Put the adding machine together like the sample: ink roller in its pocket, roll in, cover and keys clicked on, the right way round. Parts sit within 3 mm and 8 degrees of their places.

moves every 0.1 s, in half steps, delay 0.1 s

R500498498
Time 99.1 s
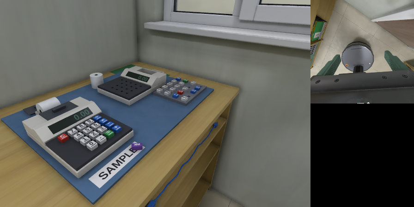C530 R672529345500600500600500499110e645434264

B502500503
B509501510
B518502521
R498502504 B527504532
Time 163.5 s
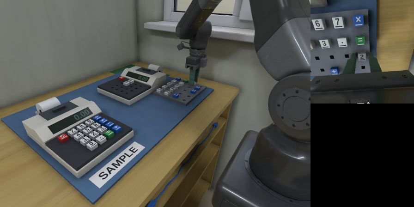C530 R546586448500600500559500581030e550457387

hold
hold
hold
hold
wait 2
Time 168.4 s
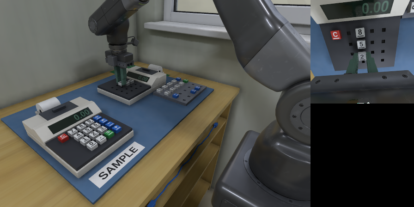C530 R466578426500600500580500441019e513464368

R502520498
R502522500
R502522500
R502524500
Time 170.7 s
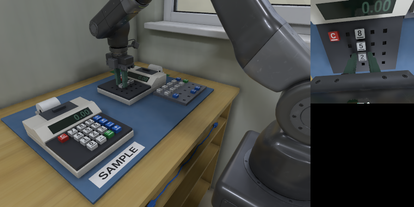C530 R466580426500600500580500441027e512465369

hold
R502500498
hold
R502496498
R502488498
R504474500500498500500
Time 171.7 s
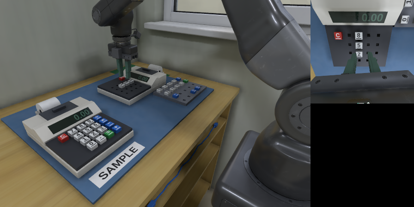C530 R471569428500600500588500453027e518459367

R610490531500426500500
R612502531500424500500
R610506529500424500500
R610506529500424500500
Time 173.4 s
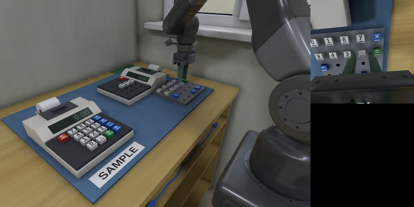C530 R532581445500600500559500581030e544455382

R500512498
R500518498
R500516498
R500510498
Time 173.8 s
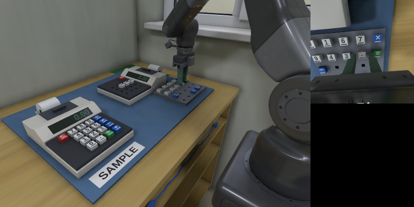C530 R532584445500600500559500581030e544457384

R500506498
R500504498
hold
hold
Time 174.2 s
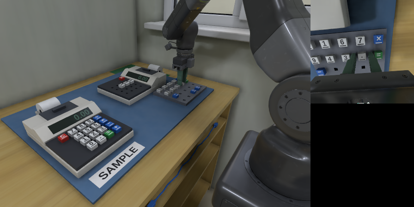C530 R532586445500600500559500581030e543458385

R500498498500500500470
hold
hold
hold
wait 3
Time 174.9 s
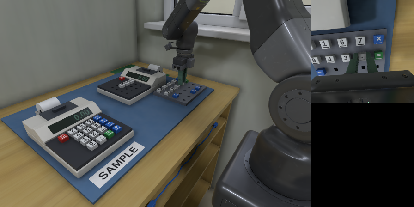C530 R532586445500600500559500581019e543458385

hold
R502488498
R500474496
R492450494500504500500
R478432490500514500500
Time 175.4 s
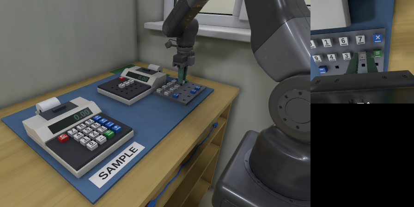C530 R531582445500600500559500580019e544456384

R448428480500534500500
R420438470500552500500
R402458465500562500500
R398478461500566500500
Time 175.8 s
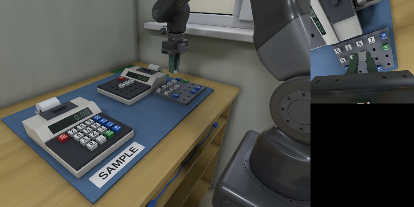C530 R518568441500600500580500560019e542451374

R396490461500568500500
R396494463500568502500
R398494463500568502500
R398492461500568500500
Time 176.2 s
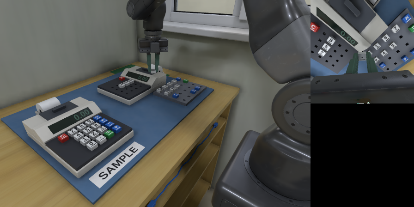C530 R496566433500600500599500514019e533451369

R398494463500568500500
R398498463500566502500
R402512465500564502500
R410526467502560500500
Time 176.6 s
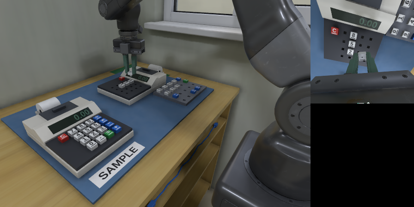C530 R473566425500600500594500465019e523455365

R436542476500542500500
R468544486500522502500
R492528496500510502500
R500508498
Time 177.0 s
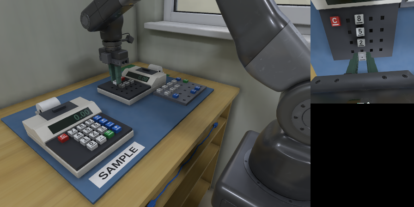C530 R462574420500600500581500441019e513461364

hold
hold
R502510500
R502520500
R502520500
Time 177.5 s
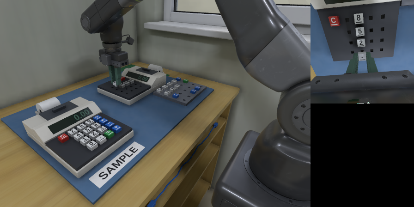C530 R462575420500600500581500441019e512462365

R502514500
R502516498
R502520498
R500520500
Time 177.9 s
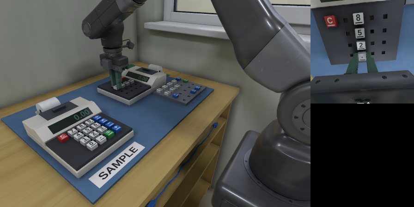C530 R462580420500600500581500441019e511464366

R502524500
R502526500
R502522498
R502508498
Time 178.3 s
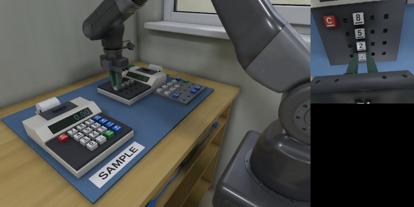C530 R462580420500600500581500441019e510465366

R502496498
R502492498
hold
hold
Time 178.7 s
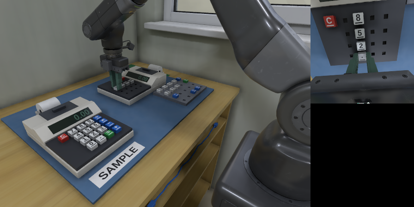C530 R462580420500600500581500441019e511464366

R502496498500500500510
R502498498500500500508
hold
hold
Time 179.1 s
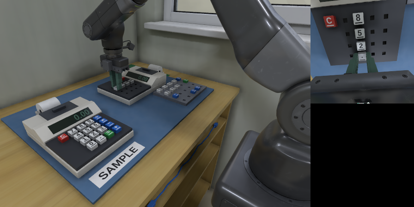C530 R462580420500600500581500441019e511464366

hold
hold
R500500500
hold
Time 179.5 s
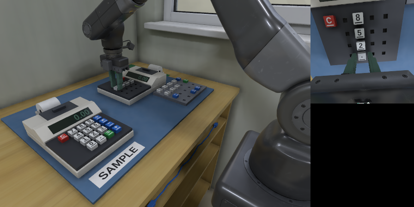C530 R462580420500600500581500441027e511464366

hold
hold
R502488498
R506476498500498500500
R528462500500486500500
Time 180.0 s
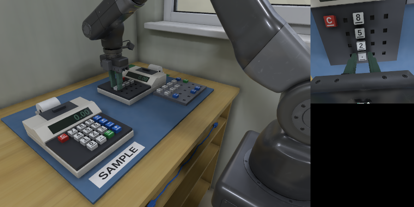C530 R462579420500600500581500441027e511464366

R558456504500468500500
R592466505500450500500
R616484505500436500503
R628498507500428500500
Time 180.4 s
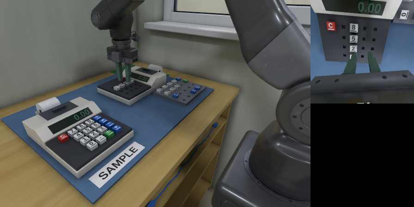C530 R473572421500600500592500460027e519456364

R630504507500426500500
R630506505500426500500
R630506505500428500500
R630506505500428498500
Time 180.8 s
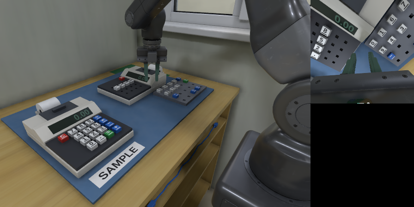C530 R501572423499600500599501513030e533449365

R628508507500426498500
R626514505500428498500
R618520505502432500500
R588530503502450500500
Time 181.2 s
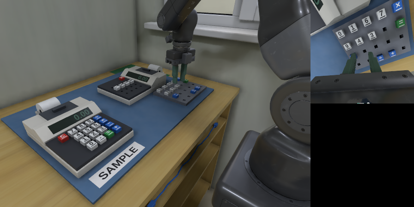C530 R528575425500600500578501562030e546445367

R554534502500468498500
R524524500500484498500
hold
hold
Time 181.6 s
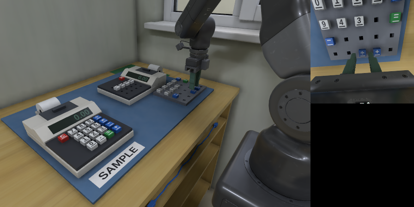C530 R542581426500600500559500581030e550447372

R500498498
R500500498
R500508498
R500516498
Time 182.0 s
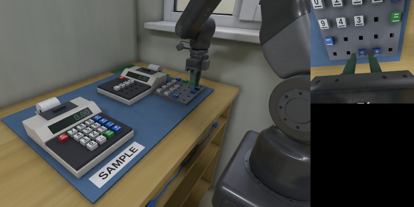C530 R542581425500600500559500581030e550447372

R500518498
R500516498
R500510498
R500506498
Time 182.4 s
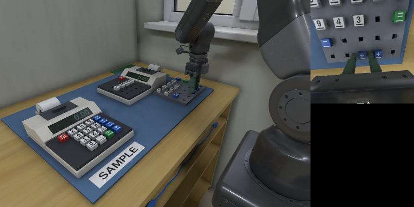C530 R542585425500600500559500581030e549449375

hold
hold
R500498498500500500470
hold
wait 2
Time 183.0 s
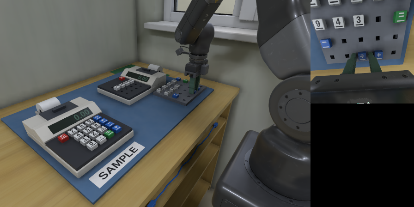C530 R542586425500600500559500581030e548449375

hold
hold
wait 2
R500488498
R500474498
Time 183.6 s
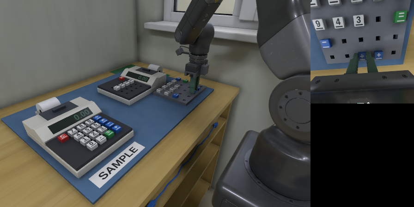C530 R542585425500600500559500581019e548449375

R494450500500506500500
R484432500500514500500
R458428500500534500500
R434438502500552500500
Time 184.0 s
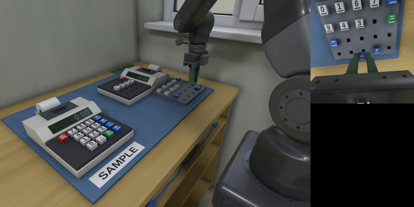C530 R539574426500600500565500576019e551445369

R420460504500562500500
R418480504500566500500
R416492504500568500500
R416494504500568500500
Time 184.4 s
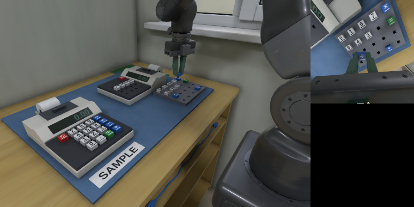C530 R522566427500600500592500538019e546444364

R418494504500568502500
R418494502500568502500
R418494502500566500500
R418496504500566500500
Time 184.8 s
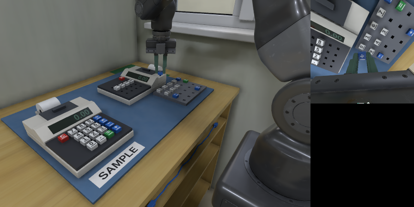C530 R504565428500600500599500488019e538447365

R420510504502566502500
R428526502502560502500
R450540502500542500500
R476546502500522500500
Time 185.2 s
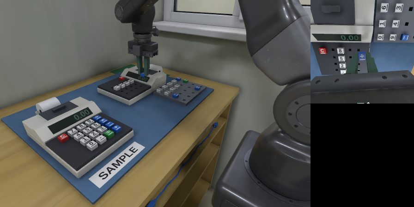C530 R487569429500600500584500446019e528453367

R492530500500508502500
hold
R502498498
hold
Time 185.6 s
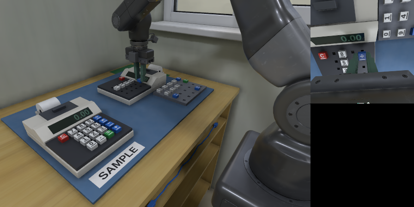C530 R485574429500600500581500441019e524456369

R502502498
R502510498
R500518498
R500518500
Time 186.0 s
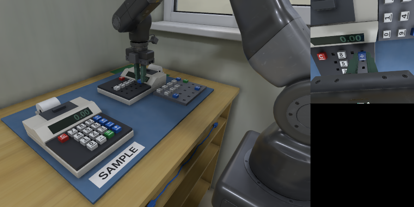C530 R485576429500600500581500441019e524457370

R502516500
R502516498
R502518498
R500518498
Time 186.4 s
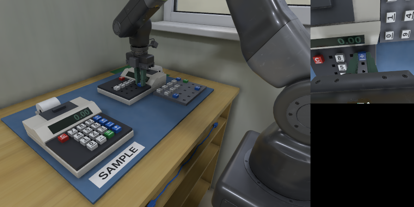C530 R485580429500600500581500441019e522459371

R502522498
R502524498
R502522498
R502508498
R502496498
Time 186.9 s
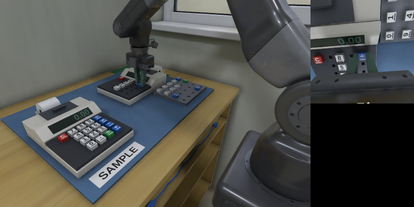C530 R485580429499600500581501441019e522459371

R502492498
hold
hold
R502496498500500500510
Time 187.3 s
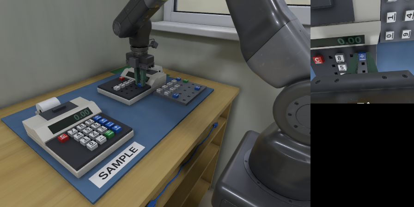C530 R485580429500600500581500441019e522459371

R500498498500500500508
hold
hold
hold
hold
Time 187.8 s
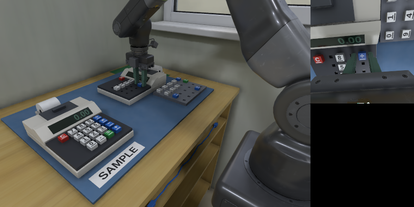C530 R485580429500600500581500441027e522459371

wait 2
R502490498
R504476500500498500500
R514454508500488500500
R530440518500472500500
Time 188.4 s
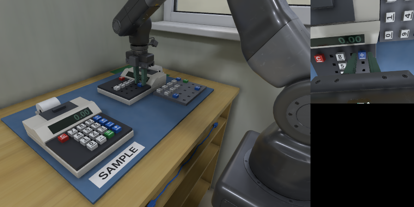C530 R485578429500600500581500442027e523458370

R550454532500452500500
R566478544500434500503
R572498548500428500500
R572504548500426500500
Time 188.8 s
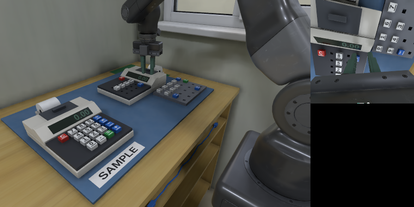C530 R495569436500600500596500472027e530454371

R572506548502426500500
R572506548502426500500
R572506546500426498500
R572508546500426498500
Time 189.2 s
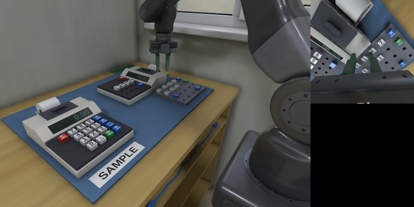C530 R511570447499600500597501526030e537455378

R572516546500426500500
R568526544502430500500
R548542532502450500500
R528548516500470500500
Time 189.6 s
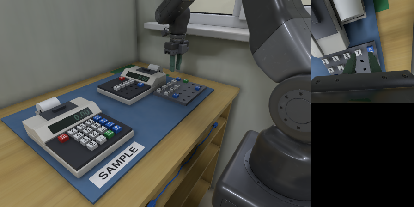C530 R526574457500600500569500572030e543458386

R512532504
hold
hold
R500498498
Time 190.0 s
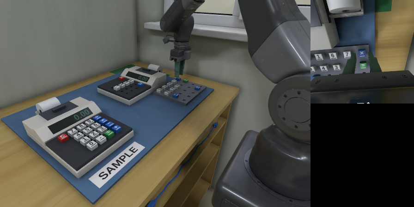C530 R530581459500600500559501581030e543462390

R500500498
R500508498
R500516498
R500516498
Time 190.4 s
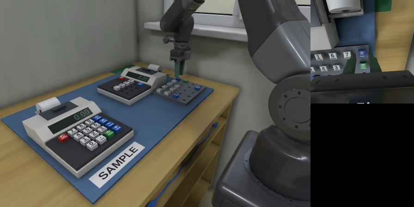C530 R530582459500600500559500580030e543462390

R500512498
R500508496
R500506498
R500502498
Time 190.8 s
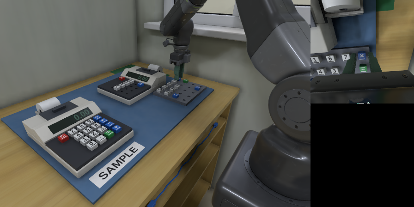C530 R530585459500600500559500580030e542464392

hold
R500498498502498500470
hold
R500498496500500500500
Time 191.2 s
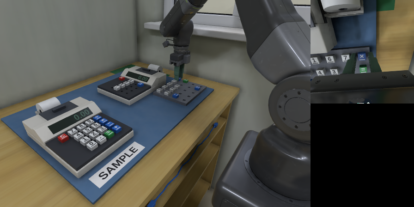C530 R529586460500600500559500581030e542464392

hold
hold
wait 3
R500488498
R500474498
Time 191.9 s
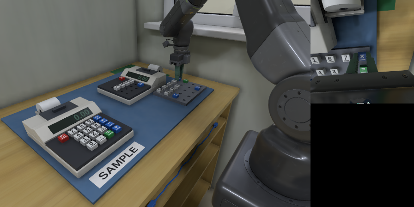C530 R529586459500600500559500581019e542464392

R496450494500506500500
R486430486500514500500
R464426470500532500500
R444436456500552500500
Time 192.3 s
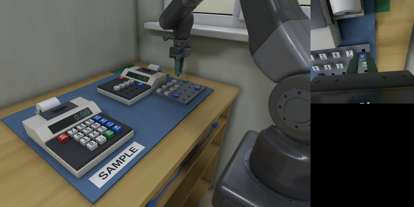C530 R528576458500600500563500578019e543459387

R432460448500564500500
R428480446500566500500
R428492446500566500500
R430492444500568500500
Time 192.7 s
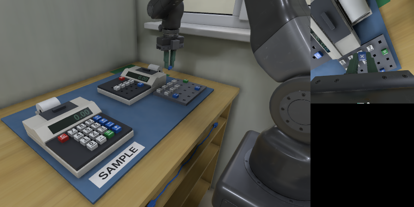C530 R514567448500600500590500544019e539454377

R430492444500568500500
R430492446500568502500
R430494446500566502500
R430498446500566500500
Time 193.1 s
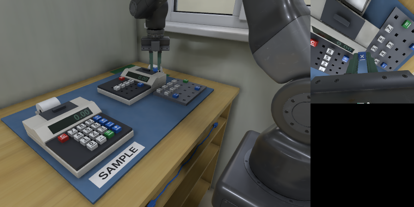C530 R499566437500600500600500495019e533452370

R432512446500566500500
R438526450500560502500
R458540466500542502500
R478546482500522502500
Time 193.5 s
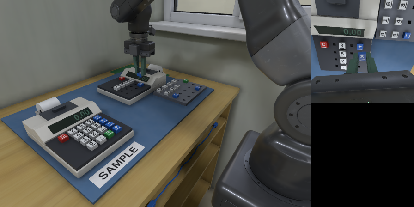C530 R484568426500600500587500450019e526453365

R494530494500510500500
hold
hold
hold
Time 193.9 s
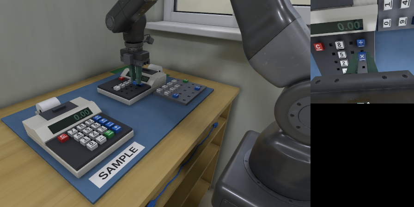C530 R481575423501600500581500441019e522456366

hold
R500510500
R502520500
R502522498
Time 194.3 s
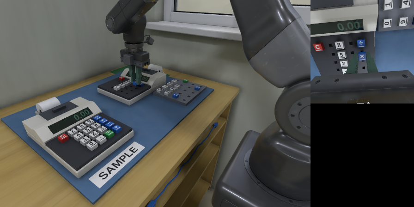C530 R481576423500600500581500441019e522456366

R502516498
R500516498
R502520498
R502520498
